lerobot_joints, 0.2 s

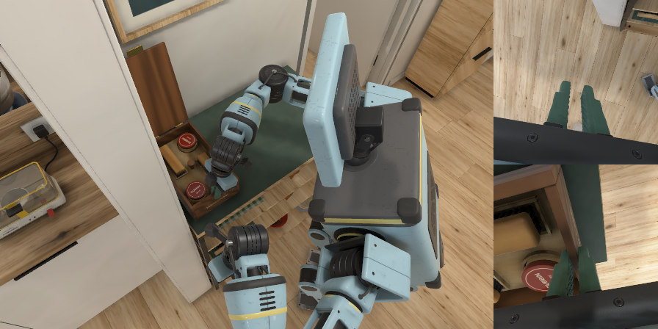R joints 123 10 -88 93 -95 80 32, 501 64 929, 16 20 -97, -79 61 0, 9. L joints 147 73 -89 136 96 -105 22, 387 337 1040, 27 18 -94, -59 -75 -32, 16. Torso joints 366. Base. Camera 270 528 1918, 14 -51 -85, -96 -27 0
{"right_j1.pos": 123.3, "right_j2.pos": 9.6, "right_j3.pos": -88.1, "right_j4.pos": 93.3, "right_j5.pos": -94.5, "right_j6.pos": 79.8, "right_j7.pos": 32.1, "right_grip.pos": 8, "left_j1.pos": 147.2, "left_j2.pos": 72.7, "left_j3.pos": -88.6, "left_j4.pos": 136.1, "left_j5.pos": 96.0, "left_j6.pos": -105.2, "left_j7.pos": 22.4, "left_grip.pos": 14, "t1.pos": 366.4, "forward.pos": 0.0, "left.pos": 0.0, "turn_left.pos": 0.0}

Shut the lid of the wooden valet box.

{"right_j1.pos": 123.4, "right_j2.pos": 8.2, "right_j3.pos": -88.2, "right_j4.pos": 94.8, "right_j5.pos": -94.8, "right_j6.pos": 79.9, "right_j7.pos": 35.1, "right_grip.pos": 0, "left_j1.pos": 147.3, "left_j2.pos": 72.9, "left_j3.pos": -88.6, "left_j4.pos": 136.2, "left_j5.pos": 96.1, "left_j6.pos": -105.2, "left_j7.pos": 22.3, "left_grip.pos": 14, "t1.pos": 366.3, "forward.pos": 0.0, "left.pos": 0.0, "turn_left.pos": 0.0}
